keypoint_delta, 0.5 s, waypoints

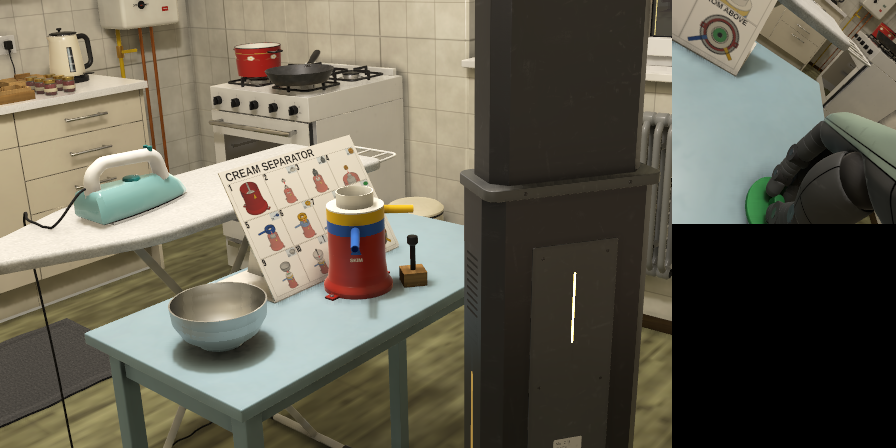R 342 693 1891, 0 100 0, -54 0 84, 5, tips 20 43 149, 31 66 150, 8 68 150, -14 48 80. Base. Camera 723, -2 32 95, 100 5 0

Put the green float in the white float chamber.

R499495499497500505503500496t501505498i499498499m500499499r500500496 B500500500
